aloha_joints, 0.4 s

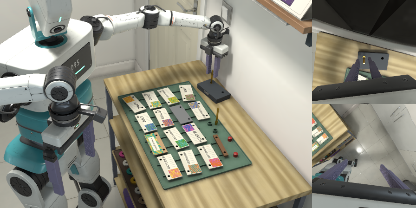R joints -12 127 32 104 -51 95 -150, 372 -347 405, 0 0 -100, 0 -100 0, 128. L joints 63 71 -69 45 -94 79 -140, 418 689 84, 2 3 -100, 93 -38 1, 32. Torso joints 393. Base. Camera 837 -898 1149, -32 72 -61, 91 41 0
[1.104, 1.237, -1.198, 0.781, -1.642, 1.388, -2.437, 0.25, -0.203, 2.216, 0.550, 1.814, -0.887, 1.660, -2.618, 1.00, 0.393, 0.000, 0.000, 0.000]

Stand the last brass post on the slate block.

[1.160, 1.266, -1.188, 0.837, -1.670, 1.456, -2.415, 0.25, -0.203, 2.216, 0.550, 1.813, -0.887, 1.660, -2.619, 1.00, 0.393, 0.000, 0.000, 0.000]
